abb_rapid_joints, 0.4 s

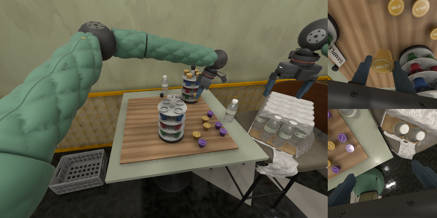R joints 101 67 -83 114 -80 104 -132, 669 -399 301, 0 0 -100, 0 -100 0, 110. L joints 108 10 -108 84 100 -93 -29, 815 -89 192, 5 30 -95, -99 15 0, 41. Torso joints 541. Base. Camera 150 7 566, 80 12 -59, 14 -99 -1
T_ROB_R: MoveAbsJ [100.9,67.4,-83.0,113.7,-79.5,103.8,-132.3], vmax, fine, tool0;
T_ROB_R: g_MoveTo 110.0;
T_ROB_L: MoveAbsJ [107.6,9.7,-108.1,83.7,100.3,-92.9,-28.7], vmax, fine, tool0;
T_ROB_L: g_MoveTo 41.1;
Set_torso [541.4];
Set_base [0.0,0.0,0.0];

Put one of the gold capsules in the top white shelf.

T_ROB_L: MoveAbsJ [109.7,11.9,-107.9,86.2,106.5,-95.5,-11.1], vmax, fine, tool0;
T_ROB_L: g_MoveTo 37.8;
